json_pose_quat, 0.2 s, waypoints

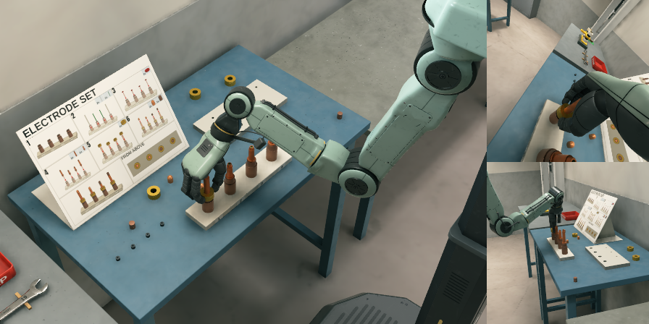R 520 242 89, 0 0 -100, 24 97 0, 28, tips 19 31 148, 31 80 149, 8 78 150, -13 49 78. Base. Camera -242 1038 1402, 42 -53 -74, -78 -63 0
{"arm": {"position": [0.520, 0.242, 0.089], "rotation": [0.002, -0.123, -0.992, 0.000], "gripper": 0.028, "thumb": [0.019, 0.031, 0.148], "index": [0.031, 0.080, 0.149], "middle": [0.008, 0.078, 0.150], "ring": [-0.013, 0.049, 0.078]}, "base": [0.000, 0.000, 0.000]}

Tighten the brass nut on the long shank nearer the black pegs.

{"arm": {"position": [0.519, 0.242, 0.089], "rotation": [-0.001, -0.276, -0.961, 0.000], "gripper": 0.013, "thumb": [0.021, 0.042, 0.146], "index": [0.030, 0.074, 0.149], "middle": [0.008, 0.073, 0.148], "ring": [-0.013, 0.048, 0.075]}}
